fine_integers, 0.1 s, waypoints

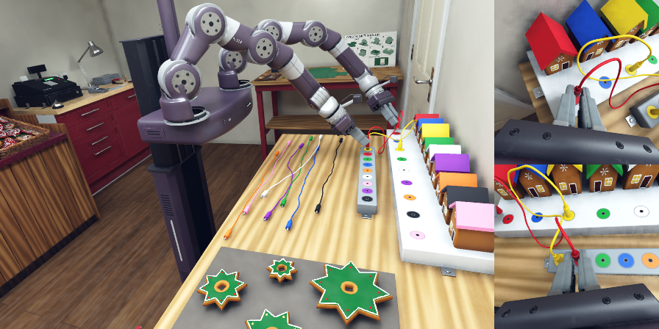R 538 140 933, 69 12 -72, 18 -98 0, 11. L 645 330 939, 57 -41 -71, -57 -82 1, 11. Base. Camera 543 -915 1359, -36 83 -43, 93 34 -11
53823,13960,93266,-28378,-2520,-11566,1142,64496,32996,93905,25867,-7939,10554,1133,0,0,0

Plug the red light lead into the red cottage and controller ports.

53870,13899,92691,-28359,-2559,-11586,0,64482,33010,93357,25894,-7962,10598,0,32,-82,-6
